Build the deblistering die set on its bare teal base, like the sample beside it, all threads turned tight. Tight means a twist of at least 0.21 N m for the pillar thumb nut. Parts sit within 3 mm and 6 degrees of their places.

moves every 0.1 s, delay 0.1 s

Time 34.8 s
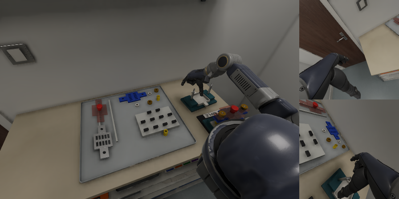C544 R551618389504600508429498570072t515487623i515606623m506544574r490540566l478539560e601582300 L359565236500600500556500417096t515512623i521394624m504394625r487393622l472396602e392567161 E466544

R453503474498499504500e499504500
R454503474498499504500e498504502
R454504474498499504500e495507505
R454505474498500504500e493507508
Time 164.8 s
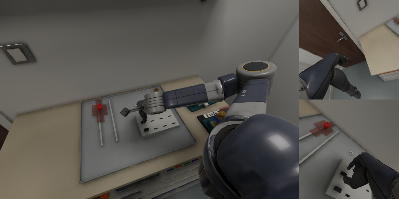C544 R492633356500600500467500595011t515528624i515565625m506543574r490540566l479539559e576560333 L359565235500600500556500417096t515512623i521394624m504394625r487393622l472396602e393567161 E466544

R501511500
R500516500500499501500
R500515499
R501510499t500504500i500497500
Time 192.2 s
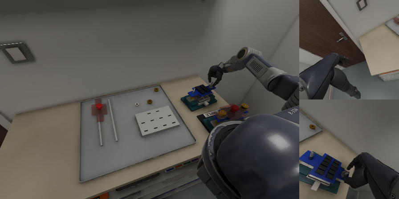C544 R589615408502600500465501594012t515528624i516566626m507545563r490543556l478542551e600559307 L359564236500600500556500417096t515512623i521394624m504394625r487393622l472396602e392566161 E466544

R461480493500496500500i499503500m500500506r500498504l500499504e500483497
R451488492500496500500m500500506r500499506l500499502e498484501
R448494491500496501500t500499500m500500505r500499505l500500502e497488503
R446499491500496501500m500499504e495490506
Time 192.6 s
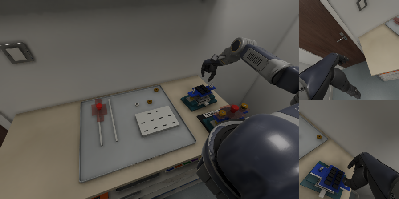C544 R572608406502600500460501592019t515523624i515571626m507544571r490541562l478539555e600552307 L359564236500600500556500417096t515512623i521394624m504394625r487393622l472396602e392565161 E466544

R447501491500496500500m500500502e493489508
R447504490500495500500r500500501l501500502e491493512
R447505490500495501500r500500501e489492514
R447507491500496501500
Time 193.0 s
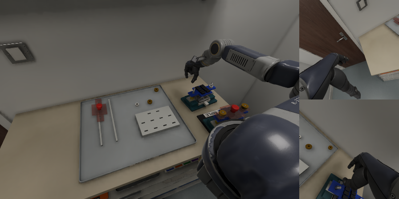C544 R548609402502600500454501589019t515523624i515571626m507543574r490540565l479539558e596548312 L359564236500600500556500417096t515512623i521394624m504394625r487393622l472396602e392566161 E466544

R448508491500496501500l500500502
R448510491500495501500l500500501e483498520
R448512491500495500500e480496521
R449513491501496500500e477496522
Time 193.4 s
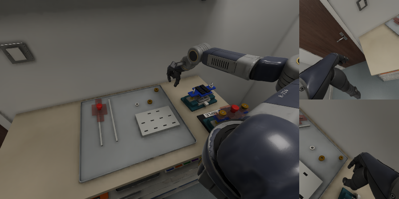C544 R522614398501600500447501585019t515523624i515571626m507543574r490540566l478539559e588546321 L359564235500600500556500417096t515512623i521394624m504394625r487393622l472396602e392566161 E466544

R449514491500496501500e475500523
R449516491500495501500e472504524
R450518491500495500500
R452521491500496500500
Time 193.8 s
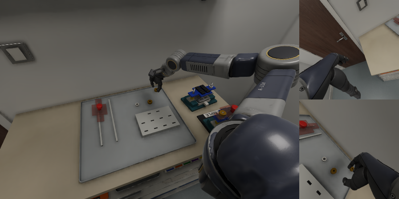C544 R502621395501600500442500582019t515523624i515571626m507543574r490540566l478539559e577547331 L359564235500600500556500417096t515512623i521394624m504394625r487393622l472396602e392566161 E466544

R455523492501496501500e468512521
R462528493501496501500e471513517
R472529495
R485526497500499500500
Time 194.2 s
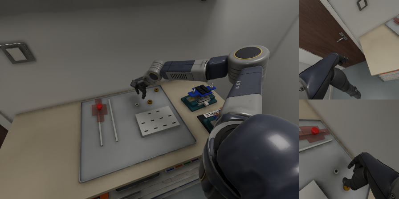C544 R484632392500600500438500578019t515523624i515571626m507543574r490540566l478539559e565553338 L359564235500600500556500417096t515512623i521394624m504394625r487393622l472396602e393566161 E466544

R495519498500499500500
R500510499
hold
hold
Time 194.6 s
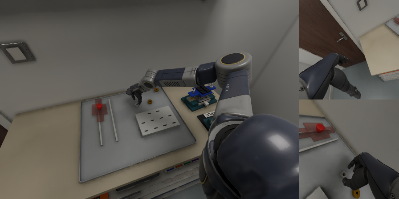C544 R481639391500600500437500578019t515523624i515571626m507543574r490540566l478539559e563557339 L359564235500600500556500417096t515512623i521394624m504394625r487393622l472396602e393566161 E466544

R501500499
R501501499
R501508500
R502515500500500501500
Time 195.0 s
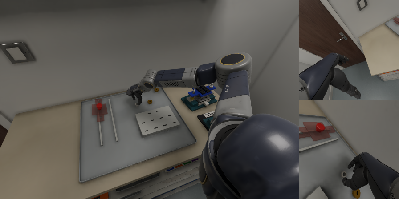C544 R481641392500600500437500578019t515523624i515571626m507543574r490540566l478539559e563558339 L359564235500600500556500417096t515512623i521394624m504394625r487393622l472396602e393566161 E466544

R502516500
R502512500t500504500i500495500
R501507499t500512500i501487500
hold
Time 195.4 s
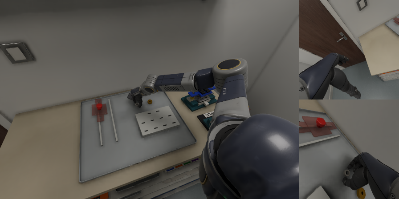C544 R481646392499600501437499578010t515529624i515565626m507543574r490540566l478539559e563562339 L359564235500600500556500417096t515512623i521394624m504394625r487393622l472396602e393566161 E466544

Rt500509500i501493499
R501501499t500500499i500495498
Rt500504498i501491497m500500499r500500499l500500499
R501500499t501508497i502487496m500500497r500500497l501500497
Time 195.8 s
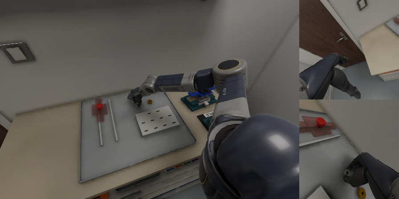C544 R481646392500600500437499578008t515530624i515562626m507544574r490540566l478539559e563562340 L359564235500600500556500417096t515512623i521394624m504394625r487393622l472396602e393566161 E466544

R501496499t501512497i502487497e499496501
R501492499m500500497r500500497e499491500
R501489499500499500500i502489497m500500497r500500497l501500498
R501489499m500500497l501500498
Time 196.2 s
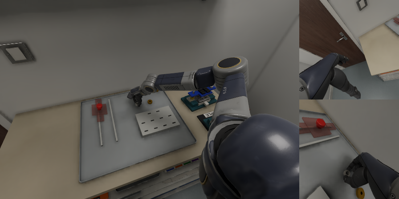C544 R481643392500600500437500577007t515530624i516561626m507544570r490540563l479539556e563559339 L359564235500600500556500417096t515512623i521394624m504394625r487393622l472396602e393565161 E466544

R501492500
Rm500500497r500500497l500500498
hold
hold
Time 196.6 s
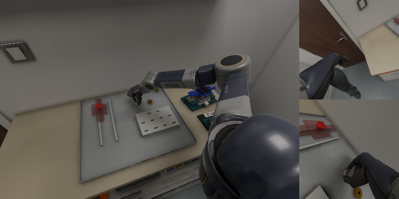C544 R481641392500600500436500577007t515530624i516561626m507544566r490540559l479539553e563558339 L359564235500600500556500417096t515512623i521394624m504394625r487393622l472396602e393565161 E466544

Rm500500497r500501498l500501498
R501499499
R505493499
R511487500m500501498r500501499l500501499
R521482501
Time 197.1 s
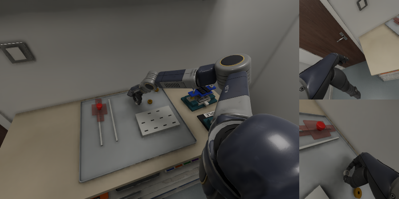C544 R483639392500600500436500577007t515530624i516561626m507544564r490541558l479540552e565557338 L359564235500600500556500417096t515512623i521394624m504394625r487393622l472396602e393565161 E466544

R531480500
R540479501r499501499l500501499e528487484
R545479501
R546480502
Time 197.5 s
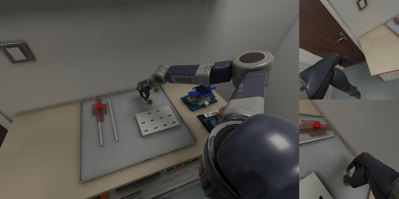C544 R499630393500600501436499577008t515530624i516561626m507545563r490542556l478542551e578552331 L359564235500600500556500417096t515512623i521394624m504394625r487393622l472396602e393566161 E466544

R546481501r500501499
R547481502e527498476
R548482502e525500476
R548483502e523503476
